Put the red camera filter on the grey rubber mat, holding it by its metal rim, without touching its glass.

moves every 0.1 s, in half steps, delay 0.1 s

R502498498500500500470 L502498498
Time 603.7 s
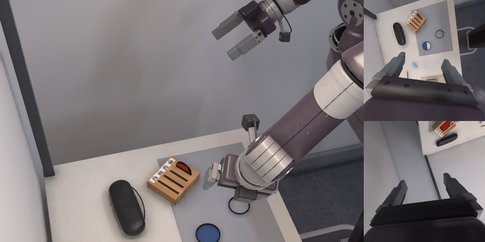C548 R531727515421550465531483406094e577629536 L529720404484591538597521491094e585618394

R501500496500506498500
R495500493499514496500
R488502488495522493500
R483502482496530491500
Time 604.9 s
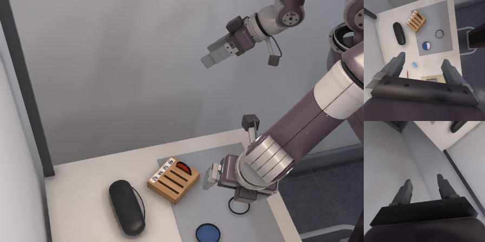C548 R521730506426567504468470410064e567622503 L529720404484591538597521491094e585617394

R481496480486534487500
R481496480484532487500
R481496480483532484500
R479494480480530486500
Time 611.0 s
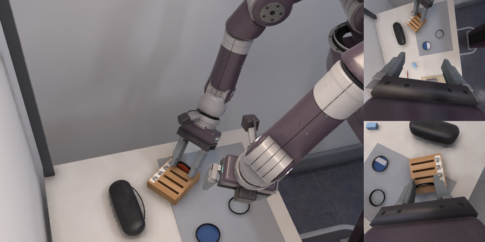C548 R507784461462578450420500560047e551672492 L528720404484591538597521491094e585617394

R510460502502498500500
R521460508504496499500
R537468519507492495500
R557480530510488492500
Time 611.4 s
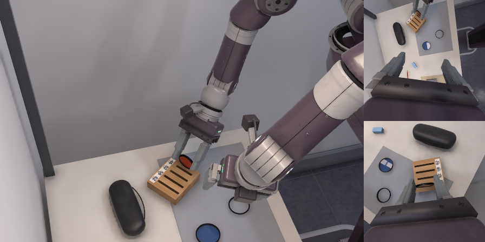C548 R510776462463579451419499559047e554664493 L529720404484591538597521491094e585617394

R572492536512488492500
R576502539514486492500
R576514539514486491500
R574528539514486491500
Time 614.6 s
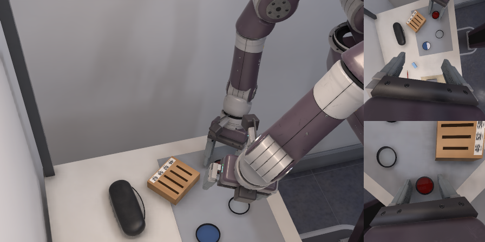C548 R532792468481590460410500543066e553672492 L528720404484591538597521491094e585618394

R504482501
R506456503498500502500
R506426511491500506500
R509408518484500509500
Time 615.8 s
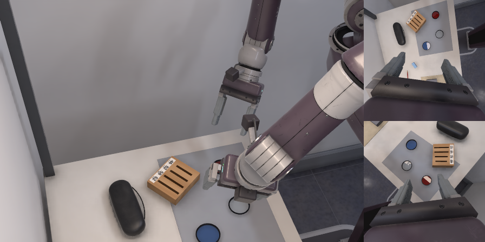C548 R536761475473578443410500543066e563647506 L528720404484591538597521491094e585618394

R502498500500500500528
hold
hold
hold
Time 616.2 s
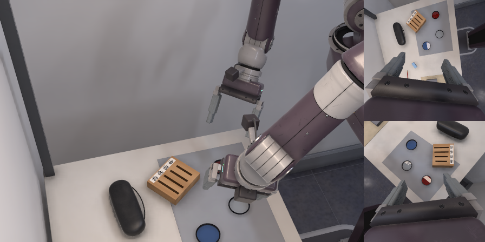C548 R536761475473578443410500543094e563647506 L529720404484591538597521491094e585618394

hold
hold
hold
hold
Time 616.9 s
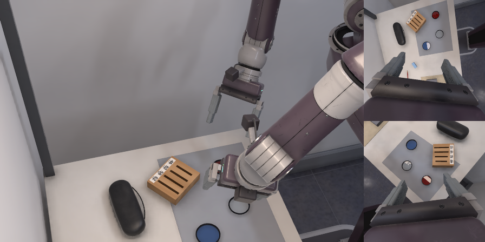C548 R536761475473578443410500543094e563647506 L529720404484591538597521491094e585618394

done
